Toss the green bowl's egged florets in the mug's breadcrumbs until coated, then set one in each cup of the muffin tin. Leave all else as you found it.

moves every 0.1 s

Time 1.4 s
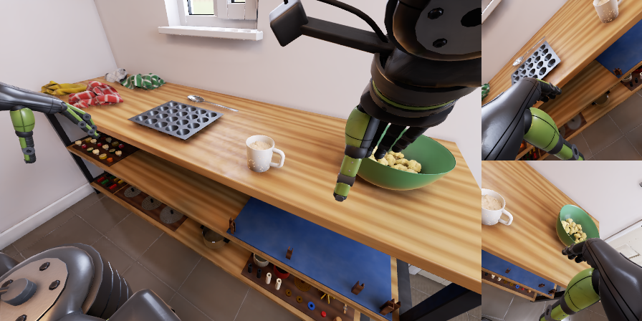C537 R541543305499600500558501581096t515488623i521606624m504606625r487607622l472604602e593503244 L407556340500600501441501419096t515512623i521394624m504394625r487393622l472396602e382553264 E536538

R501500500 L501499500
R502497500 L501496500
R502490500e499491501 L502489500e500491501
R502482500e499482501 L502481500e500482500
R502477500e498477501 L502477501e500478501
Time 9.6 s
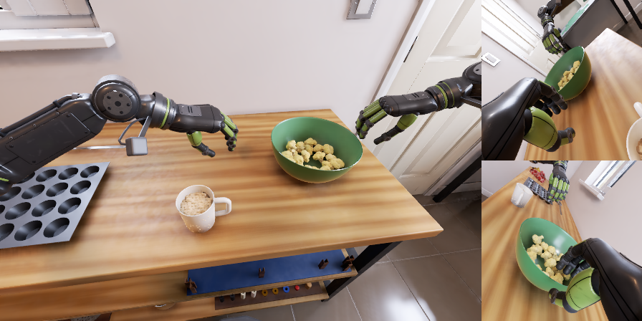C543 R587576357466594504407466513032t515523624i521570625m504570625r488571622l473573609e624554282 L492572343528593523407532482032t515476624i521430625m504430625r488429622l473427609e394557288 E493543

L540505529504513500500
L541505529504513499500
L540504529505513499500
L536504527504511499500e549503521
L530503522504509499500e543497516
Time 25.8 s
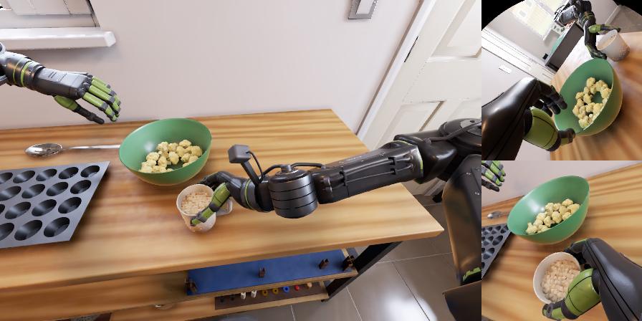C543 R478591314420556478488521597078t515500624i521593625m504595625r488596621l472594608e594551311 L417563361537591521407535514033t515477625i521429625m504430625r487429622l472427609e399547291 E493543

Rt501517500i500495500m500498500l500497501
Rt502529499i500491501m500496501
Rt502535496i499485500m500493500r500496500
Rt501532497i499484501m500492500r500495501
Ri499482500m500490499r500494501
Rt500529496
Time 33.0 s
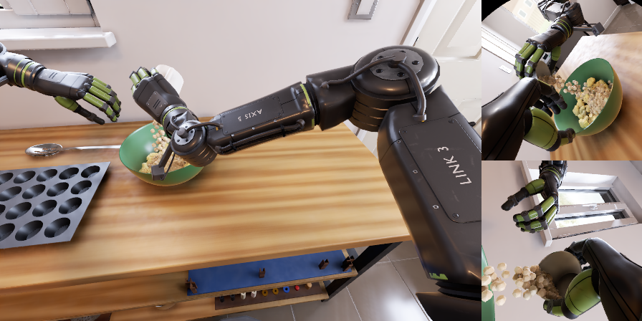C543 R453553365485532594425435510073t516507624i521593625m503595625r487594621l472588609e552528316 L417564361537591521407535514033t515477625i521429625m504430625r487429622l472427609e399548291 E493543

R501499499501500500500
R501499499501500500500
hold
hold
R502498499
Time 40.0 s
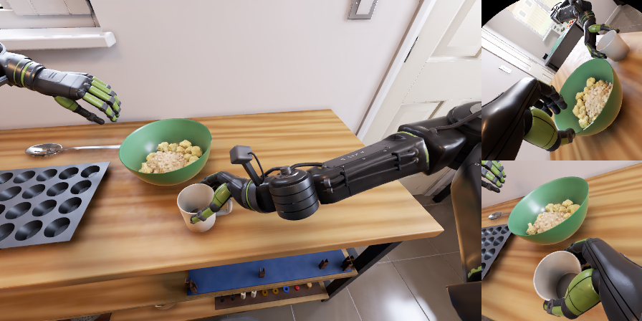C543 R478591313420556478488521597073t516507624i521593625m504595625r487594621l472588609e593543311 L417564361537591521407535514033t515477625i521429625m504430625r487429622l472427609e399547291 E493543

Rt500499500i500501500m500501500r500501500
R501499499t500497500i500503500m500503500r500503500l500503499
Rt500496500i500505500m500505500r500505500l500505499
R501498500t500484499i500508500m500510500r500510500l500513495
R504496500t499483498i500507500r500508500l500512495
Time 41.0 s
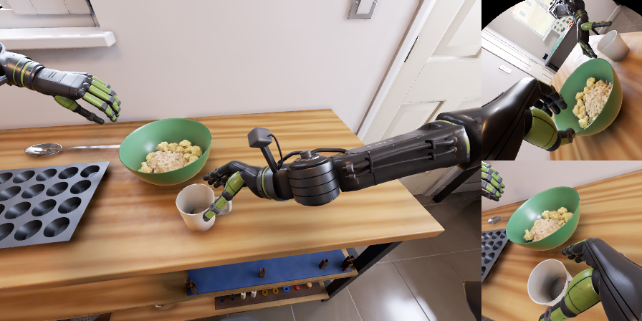C543 R486583316420556478488521597096t515487623i521605624m504607625r487607621l473603603e602535304 L417563361537591521407535514033t515477625i521429625m504430625r487429622l472427609e399547291 E493543

R526471506
R522468505
R517468504
R512472503
R507479501e506488487
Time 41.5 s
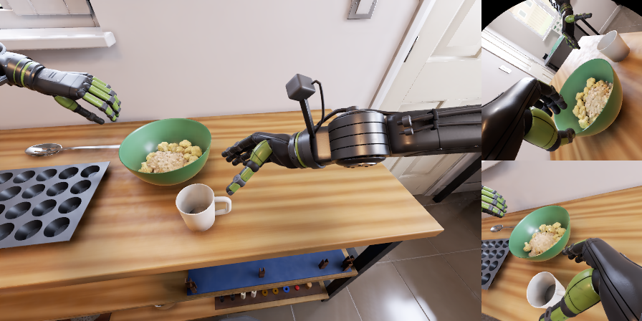C543 R497567319420556478488521597096t515487623i521605624m504607625r487607621l473603603e613525290 L417563361537591521407535514033t515477625i521429625m504430625r487429622l472427609e399547291 E493543

R504486500e503492492
R502493500e501497497
Re500499500
hold
hold
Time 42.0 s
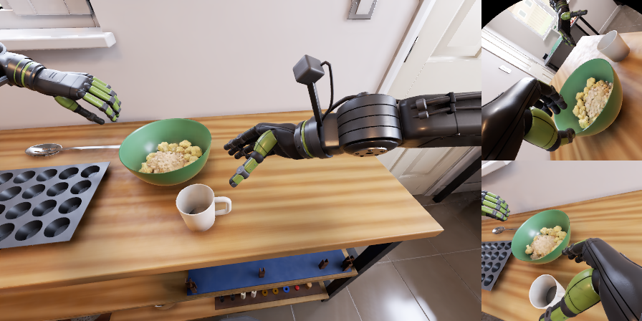C543 R498564319420557478488521597096t515487623i521605624m504607625r487607621l473603603e613523288 L417564361537591521407535514033t515477625i521429625m504430625r487429622l472427609e399547291 E493543

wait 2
Rt505503501i500503499
Rt531521502i501512494m500508499r500503499l499502499
Rt555552491i504527484m501520496r499512496l497504498
R501499499500500501500t555580471i505533477m501538484r497527486l493511492
Rt522591454i504527479m501536480r496528484l490516487
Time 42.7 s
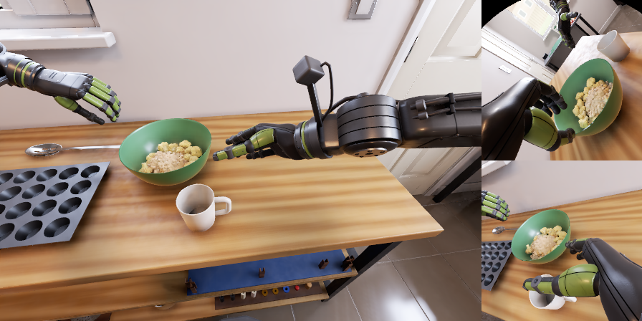C543 R498564319420556478488521597081t569531616i524627613m504627621r486619617l470607601e613523288 L417564361537591521407535514033t515477625i521429625m504430625r487429622l472427609e399547291 E493543

Rt488572459i502513488m500521486r496525481l491516485
Ri501504495m500510491
R500499499t485513493i500498501m500503497r499507493l497506492
Rt495503499i499483510m500493505r500499501l498502497
Rt502497502i498460513m500467515r502480513l501491507
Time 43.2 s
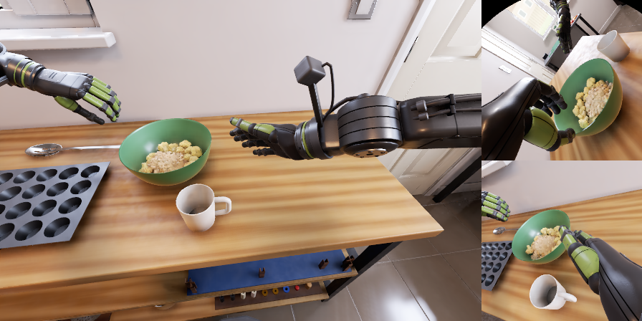C543 R498564319420556478488521597026t559602576i526636604m504649606r482644599l461622586e614523288 L417564361537591521407535514033t515477625i521429625m504430625r487429622l472427609e399547291 E493543

Rt505495503i498450505m500448510r503456515l504471513
Rt504495503i498460496m500447501r503446506l507454508
Rt504496502r502457495l506458497
Rr501476493l503475492
Ri500496497m500494497r501490496
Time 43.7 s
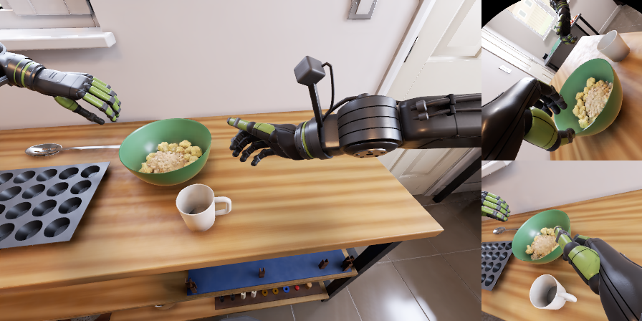C543 R498564319420556478488521597000t564596579i523583607m504588614r486582607l468572593e614523288 L417564361537591521407535514033t515477625i521429625m504430625r487429622l472427609e399547291 E493543

Rl501497498
B500502500
Rl500499500 B500507500
B500515500
B500523500
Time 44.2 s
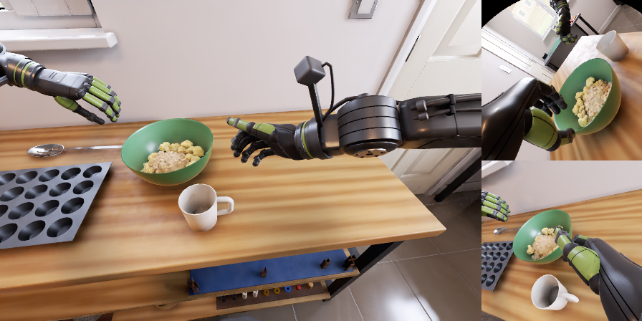C543 R498564319420555478488521597000t564596579i523580605m504584611r487578606l468569591e612523287 L416563361537591521407534514033t515477625i521429625m504430625r487429622l472427609e397547291 E493543

B500530500
B499537500
B499543500
B500548500
B500553500
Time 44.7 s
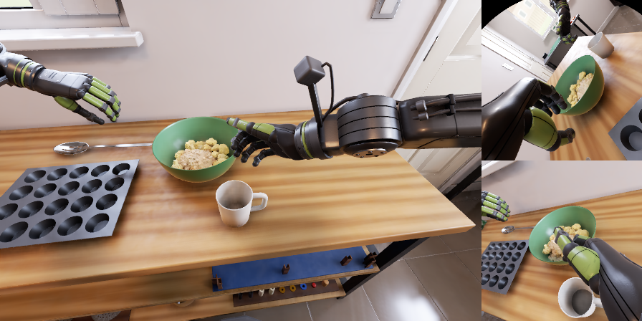C543 R498564319420556478488521597000t564596579i523580605m504584611r487578606l468569591e613523288 L417563361537591521407535514033t515477625i521429625m504430625r487429622l472427609e398547291 E493543

B499558500
B499560499
B500563500
B500565500
B499566500
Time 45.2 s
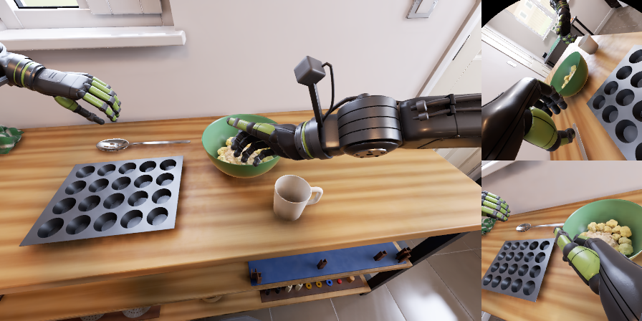C543 R498564319420556478488521597000t564596579i523580605m504584611r487578606l468569591e613523288 L417564361537591521407535514033t515477625i521429625m504430625r487429622l472427609e399547291 E493543

R500499499 B499566499
B500564500
B500561500
B500558500
B499554500
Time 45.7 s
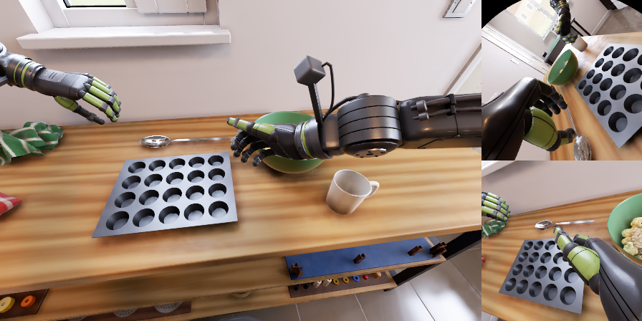C543 R498564319420556478488521597000t564596579i523580605m504584611r487578606l468569591e614523288 L417564361537590521407535514033t515477625i521429625m504430625r487429622l472427609e399547291 E493543

B499550500
B500545500
R502499499500500500500 B500539500
B500532500
B500525500
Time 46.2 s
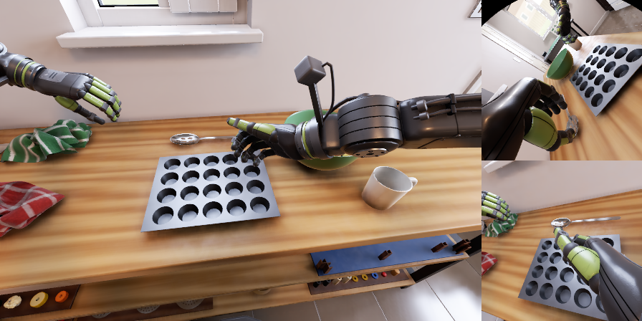C543 R498564319420556478488521597000t564596579i523580605m504584611r487578606l468569591e615523287 L417564361537590521407535514033t515477625i521429625m504430625r487429622l472427609e400547291 E493543

B500518500
B500509500
hold
hold
hold
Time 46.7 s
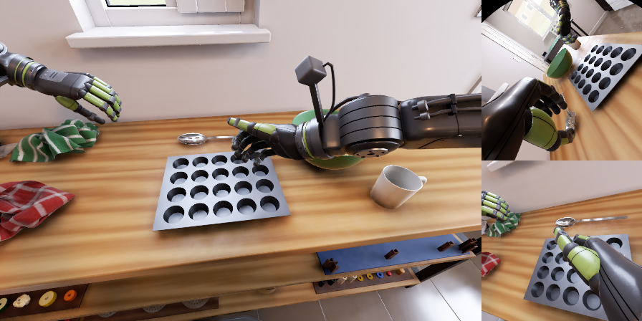C543 R498564319420556478488521597000t564596579i523580605m504584611r487578606l468569591e614524287 L417564361537591521407535514033t515477625i521429625m504430625r487429622l472427609e399547291 E493543

hold
hold
R499499503501500498500 L503502501500499500500
R500500508502500496500 L508505505500497501500t500493499i500504500m500505500r500505500l500505500
R500501514504500493500 L514509510499495502500
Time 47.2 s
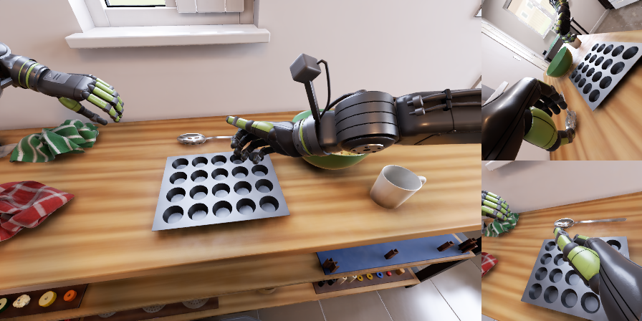C543 R498564321422559479489520597000t564596579i523580605m504584611r487578606l468569591e612522288 L418565362536591521407534512031t515476625i521430625m504431625r487429622l472428609e398549291 E493543

R499502521505499490500 L519513514499493502500r500505500l500505500
R498503527507499487500 L525519519499491503500t500496500i500504500m500505500r500505500l500505500
R498503530508499485500e476482511 L528522523499489504500m500505500r500505500l500505500
R498503531508500485500 L529523524499489504500t500497500i500504500r500505500l500505500
R498504531508500485500 L529522523499489503500t500497500i500504500m500505500r500505500l500505500
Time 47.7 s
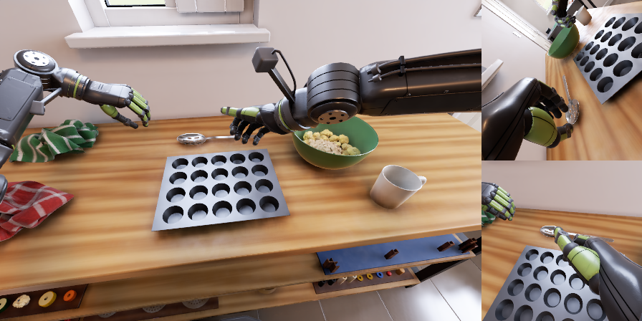C543 R497567337439578487491510599000t564596579i523580605m504584611r487578606l468569591e601514294 L431576374526593524404528494017t515469624i521436625m504439625r487438622l472436609e401555293 E493543

R498504531508500484500 L530523523499488503500t500496500i500504500m500505500r500505500l500505500
R498504532508499484500 L529523523499488504500i500504500m500505500r500505500l500505500
R497504532508499485500e469489511 L525519521499490504500t500496500i500504500m500505500r500505500l500505500
R497504531509500485500 L521515517500492503500t500496500i500504500m500505500r500505500l500505500
R497504531509500484500 L515510511500494502500t500496500i500504500m500505500r500505500l500505500
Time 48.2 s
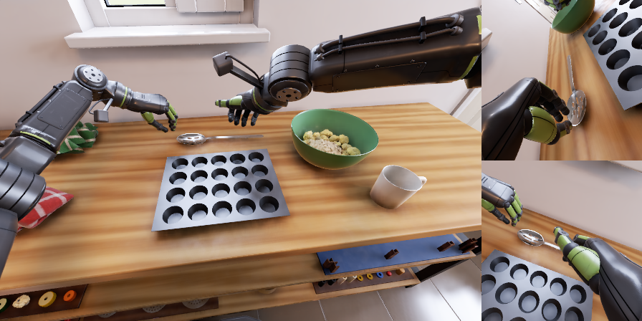C543 R497571355465594499490498600000t564596579i523580605m504584611r487578606l468569591e585509300 L445588386515596525406522475005t515464624i521442625m504446625r487445622l472444609e409559298 E493543

R497505531509499484500 L510506506500496501500t500496500i500504500
R497505531509499485500 L504502502t500496500i500504500
R497505531508500485500e465500510 Lt500496500i500504500m500501500
R497505531508500484500e464501509 Li500503500
R497505531509499484500e468510512 Lt501492497i500504498m500503499
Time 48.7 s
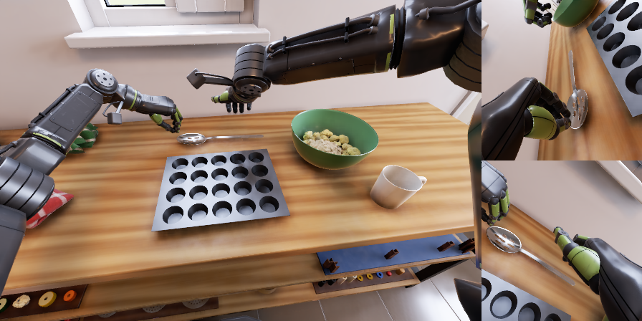C543 R496574374495599513487486598000t564596579i523580605m504584611r487578606l468569591e567508306 L448590388513596526407521471000t515459625i521447626m504449625r487449622l472447609e411560298 E493543

R497505532509499485500e474520515 Lt502481492i499510496m500505497
R497505531508500485500e476525516 Lt502478490i499512495m501506497e501496501
R498505528508500486500e478524514 Lt501488495i500507497m501503498
R499504523507499489500e482521511 Lt501499499i500503499m501500500
R499503516505499492500e487517507 Lt500501500i500502499m499500500
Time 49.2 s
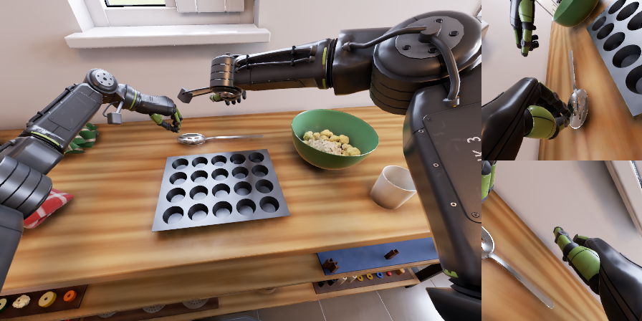C543 R495578390521594527480477595000t564596579i523580605m504584611r487578606l468569591e555520313 L448590388513596526407521471000t515455623i521447625m505451625r487449622l472447609e410559298 E493543

R500502509503500495500e491513505 Li500501500m499500500
hold
R501499500
Li500502499
L501499499
Lt500498499
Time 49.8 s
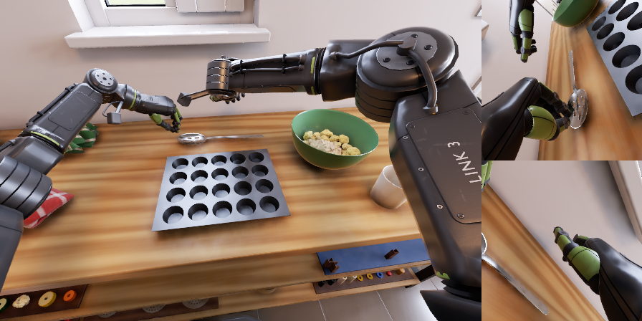C543 R495578393525592529479475595000t564596579i523580605m504584611r487578606l468569591e553523314 L448590388514596526407521471000t515457623i522447625m504450625r487449622l472447609e410559298 E493543

R502499501 L503504500t500497499i499502499
R502499503e501507503 L504509501t500497500
R503499503e502510504 L505516502
R503500503e502509503 L506520504
Re501506502 L505519503
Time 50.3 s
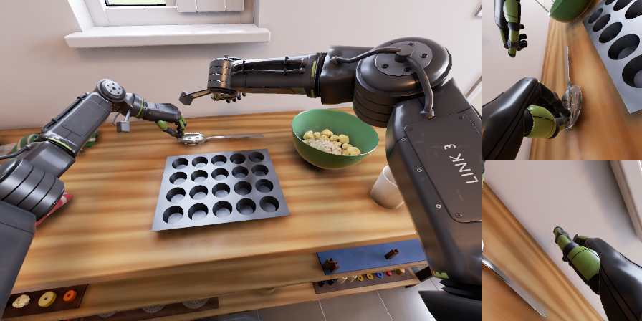C543 R496578395525592529479475595000t564596579i523580605m504584611r487578606l468569591e554525315 L450598390514596526407521471000t515456624i521446625m504450625r487449622l472447609e413562299 E493543

L503513500
R501499499 L501509498
L499507499
R501499499 L499507499t501493497i500506498m501502499
L500508498t503482491i499513495m501506497
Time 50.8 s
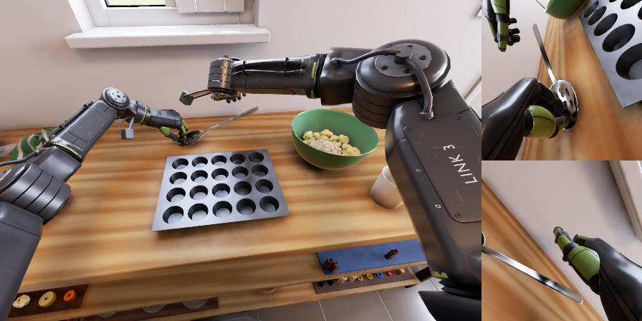C543 R496578395525592530479475595000t564596579i523580605m504584611r487578606l468569591e554526316 L450602390514596526407521471000t515455623i521446625m504450625r487449622l472447609e414565300 E493543

L500507499t505471484i498518492m501509495
L499508498i498518492
hold
Lt503486491i494509495m501504498
Lt503491494
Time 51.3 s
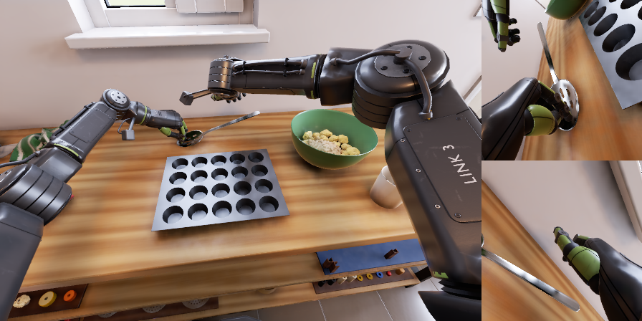C543 R496578396525592530479475595000t564596579i523580605m504584611r487578606l468569591e554526316 L450603390514595526407522471000t515438616i522454622m504456621r487449622l472447609e414565300 E493543

L498507499i497508496
Li499510496
Lt504493496i499508497m500498502
Lt501501501i499502498m499496503
R500499497501501499500 Lt500509506i500498500m499493504
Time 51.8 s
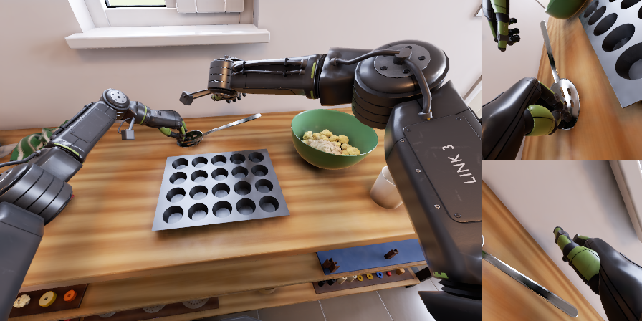C543 R496578395525592530479475595000t564596579i523580605m504584611r487578606l468569591e554526316 L449603391514595526407522471000t514439616i522454622m505459619r487449622l472447609e415565300 E493543

R500499493501503498500 Lt499517509i501494501m498491505
R501502492500504498500 Lt499518509i501493501
R504511495500504499500 Lm498491504
R507521500500503499500 Lt499517507i502494502
R509526505 Lt498518506i502495502
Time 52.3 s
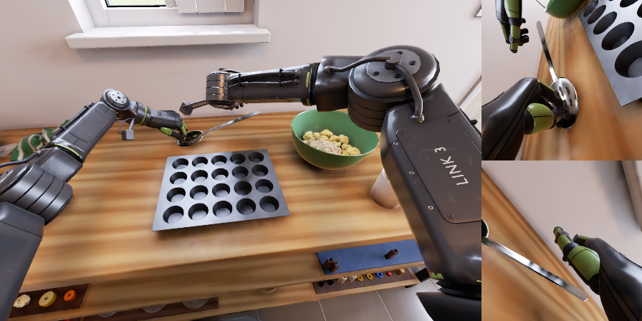C543 R498585394529591528484475596000t564596579i523580605m504584611r487578606l468569591e553528317 L449603391514595526407522471000t514439619i522452621m504456620r487449622l472447609e415565300 E493543

R510527507 Lt498517506i502496502
R509525506e505521506 Li502496503
R508521504 Lt497516506i502496503
R508518501
R506515497 Lt496516505i503495503
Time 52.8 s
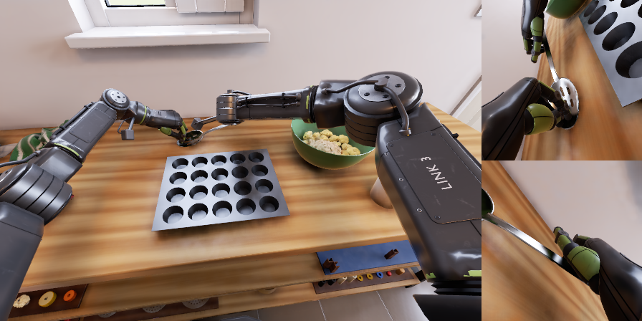C543 R502597396529591528484475596000t564596579i523580605m504584611r487578606l468569591e555536319 L449603391514595526407522471000t514441619i523452621m504455620r487449622l472447609e415565300 E493543

R505512492 Lm498493503
R504508490i499487493m500485492r501487492l502489493
R503505491
R502504494i500488492m500486492r500487492l501490493
R501502497i500490491m501489490r500489490l501492492 Lt495513504
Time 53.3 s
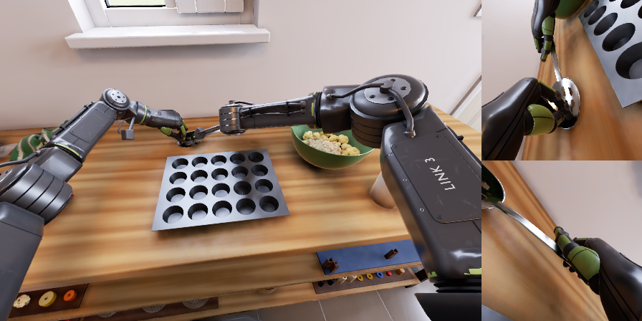C543 R504601392529591529484475596000t564596579i523567597m504569603r487564598l470557584e558537319 L449603391514595526407522471000t514443619i524452622m504455619r487449622l472447609e415565300 E493543

Ri500491491m501490490r500490490l500493491 Li503496502
Ri500492490m500491489r501492489l500494491
R501500499i500493490m500493489r500494489l500501501
Ri500494490m500494489r500494489 Li502496502
R501500500i500494490m500493488r500494489
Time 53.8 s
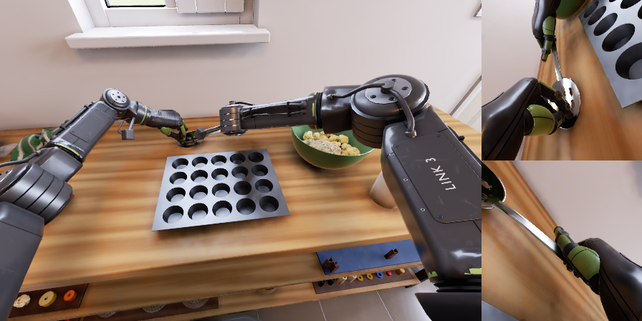C543 R504601392529591528484475596000t564596579i522554581m505556585r488551580l470554579e559538319 L449603391514595526407522471000t514444620i525451623m504455619r487449622l472447609e415565300 E493543

Ri500494489m500493488r500494488
Ri500495489m500494488r500495488
Ri500500501m500500501r500500501l500499499
Ri500501500m500501500r500501500
Ri500500499m500500499r500500499l500499498
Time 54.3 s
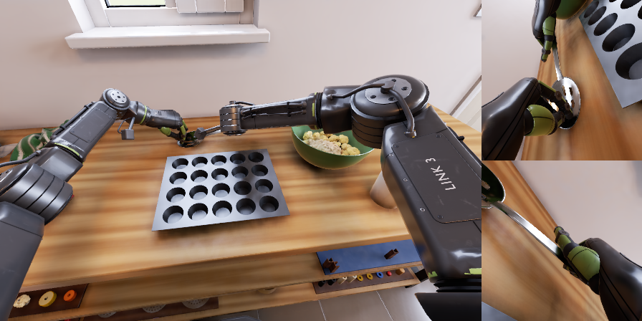C543 R504601392529592528484475596000t564596579i522551574m505551577r488548573l471553579e559538319 L449603391514595526407522471000t514444620i525452623m504455619r487449622l472447609e415565300 E493543

Ri500500499m500500499r500500499l500499498
Ri500500498m500500498r500500498l500498498
Ri500500498m500500498r500500498l500498498
hold
Ri500500497m500500497
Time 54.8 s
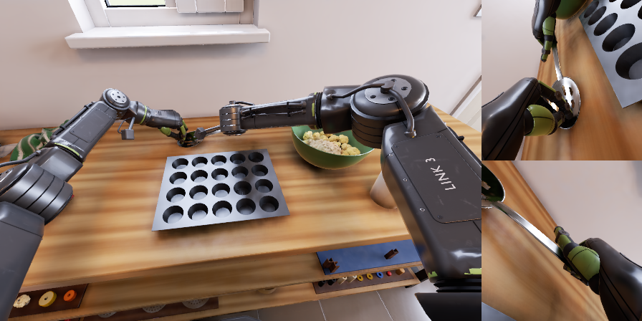C543 R504601392529592528484475596000t564596579i522550571m505550573r488547571l471551576e559538319 L449603391514595526407522471000t514444620i525452623m504455619r487449622l472447609e415565300 E493543

Ri500500497m500500497r500500498l500499499
Rr500500498
Rm500500497r500500498l500499499
Ri500500497r500500498l500499499
Rm500500497r500500498 L499505498i502496502m499493504
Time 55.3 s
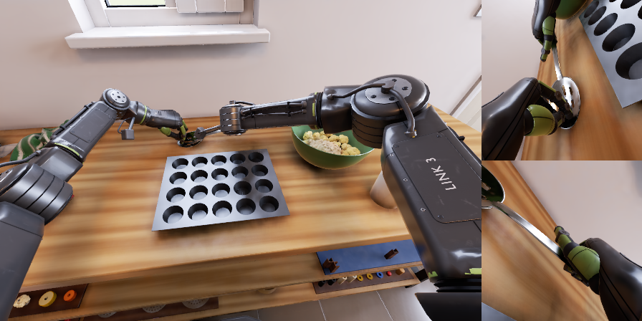C543 R504601392528592528484475596000t564596578i522549570m505550570r488546569l471550575e559538319 L449603391514595526407522471000t514444620i525452623m504455619r487449622l472447609e415565300 E493543

Rr500500498l500499499 L499502498
Rm500500497r500500498 L499495499
Rr500500498l500499499 L499485498
R502498499i500500498r500500498 L496476496t494513504i501497501m499494502r500499500l500499500
R501495498i500500498m500500497r500500498l500499499 L489471491t494520505i501492502m498486505r500492501l499493501
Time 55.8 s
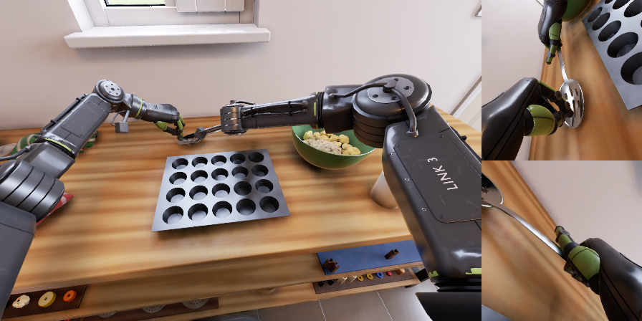C543 R504601392528592528485475596000t563597578i522549568m505550568r488546567l471549574e559537319 L448596389513596526407521471000t515445620i527449624m504455619r487448622l473447609e413563299 E493543

R500490498r500500498 L483471487t494530505i502484502m498480504r500483501l499487501
R500485499i500500498r500500498l500499499 L475472483t493533504i502481501m498477504r500480501l499485500
R500479499i500500498m500500497r500500498 L472474481t497523502i500485500m499483502r500487499l501485499e477489488
R501473499i500500498r500500498l500499499 L473475481t501510500i499492500m500489501r500493499l500490499e479488488
R501470499i500500498m500500498r500500498 L477479484t503503500i498497500m501494501r500499499l501494499
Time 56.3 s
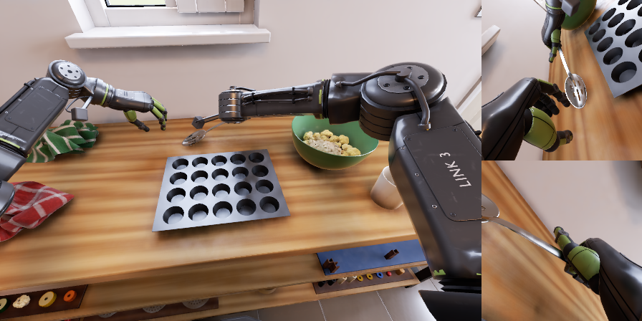C543 R504591392529591528484475596000t564596579i522549566m505549564r488546564l471547573e560533318 L434582380513596526407521471035t510478625i528428626m502429624r487428622l472427609e401558292 E493543

R501469499i501500498m500500498r500500498l500499499 L483485488i498500500l500498500
R500471499t496502500r500500498e498485495 L491491493t502500500i498500500m501500501
R500474500t493503499 Lt502500500i497500500
R501480499m500500501r500500501l500500499
R501486499t495502499m500501500r499500500 Li497501500m501501500
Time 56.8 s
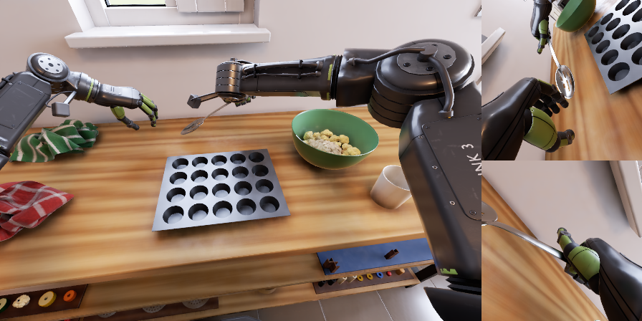C543 R504578392529591528484475596000t558599578i523548565m505549563r488546562l471547571e560526316 L430579378514596526407521471036t513478625i524428626m503428625r487428622l472426609e398556290 E493543

R501492499t496502499l500500499 Lt501500500
R501496499l500500499 Li498501500
hold
Rr501500500l500500499 Lt501499500i499500500
Rt499500500i500500498m500500497r501500498
Rl500500499 E494499
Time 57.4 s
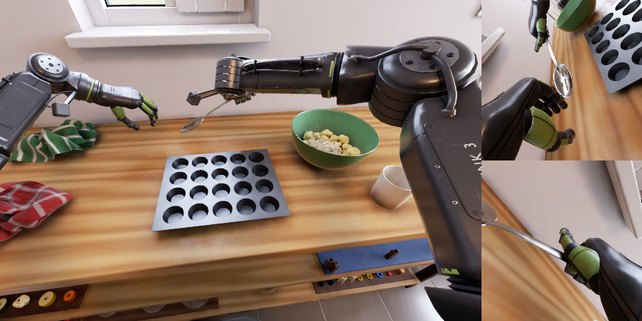C543 R504576392530591528484475596000t555600578i523548564m505549563r488546562l471547570e560525315 L430579378513596526407521471034t514478625i521429626m504428625r487428622l472426609e398556290 E493543

E473496
Ri500500498m500501497r500500498l500500499 E442492
Rm500501497 E416488
Ri500500498l500500499 E408486
Rt501500500i500500498m500501497r500500498 E422488
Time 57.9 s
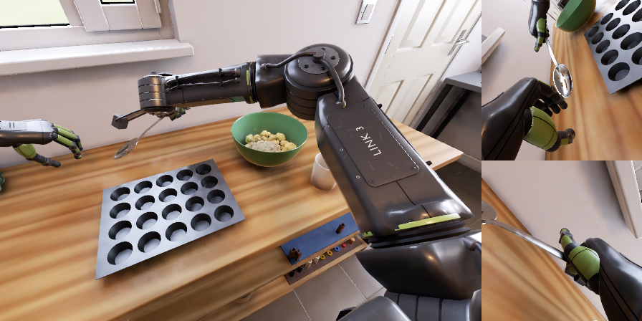C540 R448577382518591537452475584000t554600578i523548563m505548560r488546559l471547569e527526330 L383580344504596529422521441034t514478625i521429626m504428625r487428622l472426609e383557250 E473540

Rt504499501m500501497l500500499 L501498499
Rt506497501i500500498
Rt508496502m500501497r500501498l500500499
Rt507496501i500500498
Rl500500499
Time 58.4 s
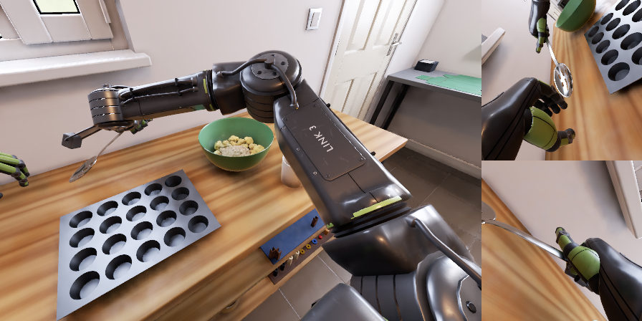C539 R431578374513591539442475578000t562597579i523547562m505547559r488545557l471547567e515526332 L371580328500596529430521432034t514478625i521429626m504428625r487428622l472426609e382557235 E466539

Ri500500498m500501497r499501498
Rl500500499
R503497500 L503499500
R507493501500500500500i500501498r500501498l500500499 L508499502
R513487504501500499500t501500501 L515498505502501501500
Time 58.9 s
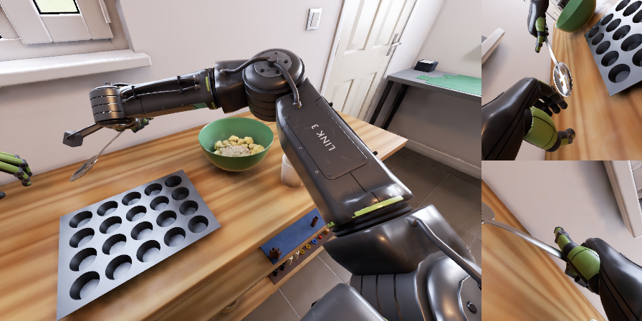C539 R432576375514591539442475578000t564596579i523547561m505547558r487545556l471547566e517526332 L373580329500596530430521432034t514478625i521429626m504428625r487428622l472426609e382558235 E466539

R521479507502500497500l500500499 L525497509503503502500
R529471510502500496500r500501498 L534497513504503502500
R534466512502500495500l500500499e526482500 L542495517505504502500e502503504
R538463514503499495500e528481499 L547493519506504503500e503501507
R539461514503499495500r500501498l500500499e530484498 L549492519506504503500e505501511
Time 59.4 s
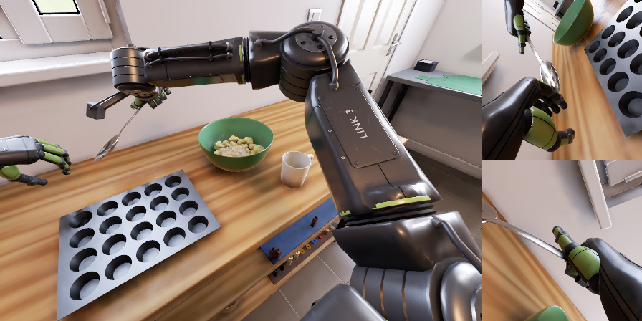C539 R449559381521587544439476576000t566595580i523547561m505547558r488544555l471547565e529517332 L393578338498592538424523439034t514478625i521429626m504428625r487428622l472426609e382560236 E466539

R539463514503500494500e528487498 L549493519506505503500e507502514
R540466515503500494500l500500499e528489498 L548492520506505503500e509500517
R541471515503499494500r500501498e530492498 L547493519505504502500e510499518
R544477516503499494500l500500499e532496498 L547493519506504502500e511499519
R547482517503500494500e534499498 L548492519506505503500
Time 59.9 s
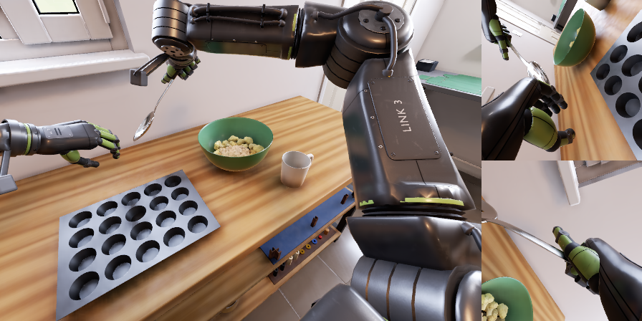C539 R472543391531581550436479574000t566595580i523547561m505547558r488544553l471547564e547512331 L419574350497588548418525448034t514478625i521429626m504428625r487428622l472426609e387559245 E466539

R549487517503500494500r500501498l500500499e536502498 L547492519506505503500
R549490518503499494500e536505498 L546492519506504503500
R549491518503499494500l500500499e536508497 L547492518506504503500
R550491517503500494500r500501498e534509496 L547492518506504503500
R550491517503500495500l500500499e533510495 L546493518506504503500
